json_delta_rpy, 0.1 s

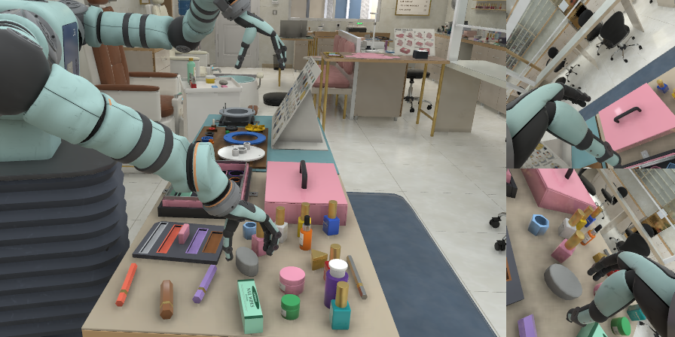R 412 -399 51, 0 0 -100, 99 17 0, 59, tips 13 4 104, 18 75 105, 3 76 105. L 496 -101 338, 0 0 -100, -100 0 0, 81, tips 13 10 103, 18 -89 104, 3 -90 105. Base. Camera 268 -1072 466, 20 91 -35, 98 -21 2

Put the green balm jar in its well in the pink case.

{}
